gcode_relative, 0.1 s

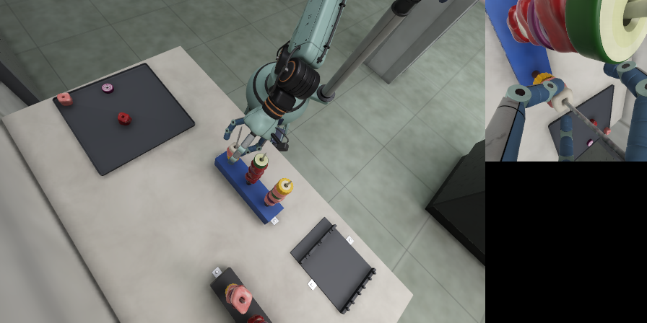R 460 -67 164, 48 -29 -83, 24 -87 44, 69, tips 0 -11 146, 50 29 147, -50 29 147. Base. Camera 773 -45 743, -44 0 -90, -32 93 16

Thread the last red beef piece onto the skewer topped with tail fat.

G91 G1 X-11.7 Y6.6 Z6.0 A0.0 B0.0 C0.0 S69.1
